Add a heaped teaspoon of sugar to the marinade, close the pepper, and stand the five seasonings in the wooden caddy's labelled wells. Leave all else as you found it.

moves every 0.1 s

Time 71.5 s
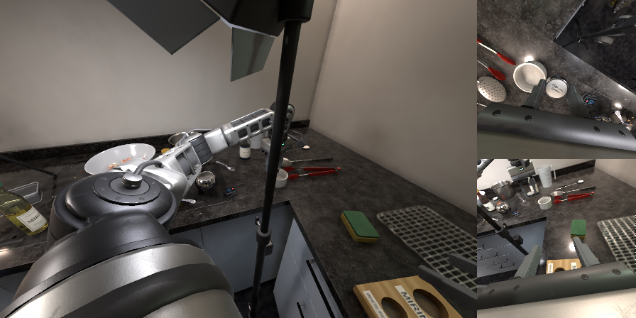C532 R585575286480548586597498524063e598573170 L537588373500600501417500445043e471553347 E555532

R480523535503506503500 L536481477500504500500e526482503
R483520530503505502500 L531483481500503499500e523483502
R488515521502504501500 L523488486499502499500e517485501
R492509514501503501500 L515492491
R496504507 L507496496500501500500
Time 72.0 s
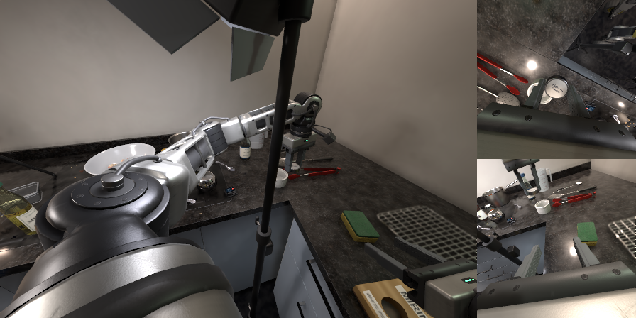C532 R577584299485544588599500517063e592582182 L550581365500600500414500448043e482545348 E555532

hold
hold
hold
hold
hold
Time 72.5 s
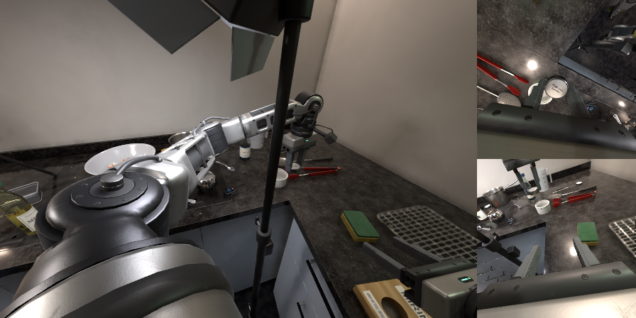C532 R577584299485544588599500517063e592583182 L550581365500600500414500449043e482545348 E555532

hold
hold
hold
hold
hold
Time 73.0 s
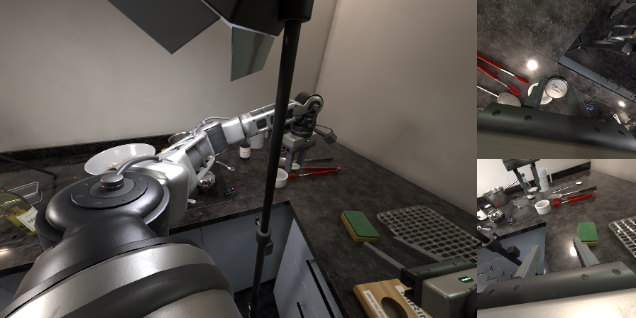C532 R577584299485544588599500517063e592583182 L550581365500600500414500449043e482545348 E555532

hold
hold
hold
hold
hold
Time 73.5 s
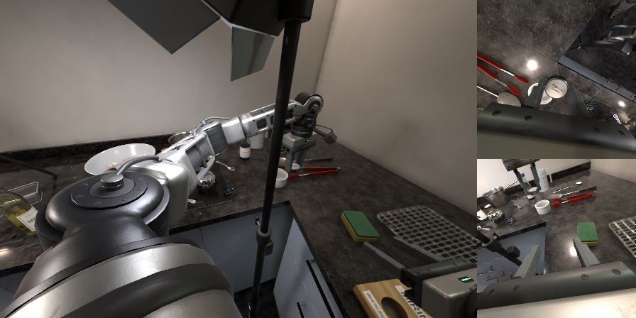C532 R577584299485544588599500517063e592583182 L550581365500600500414500449043e482545348 E555532

hold
hold
hold
hold
B496500503
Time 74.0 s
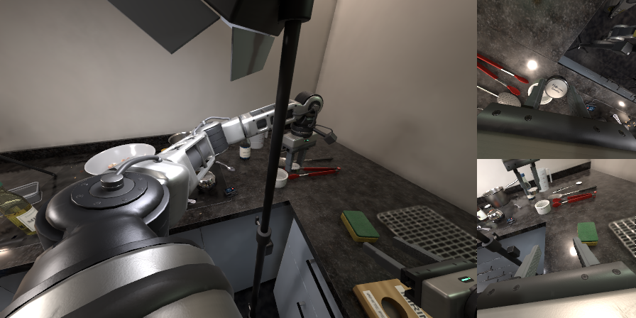C532 R577584299485544588599500517063e592583182 L549581365500600500414500449043e482545348 E555532

B485500510
B471500519
B458499528
L497499499 B448498535
R499500500 B441498540
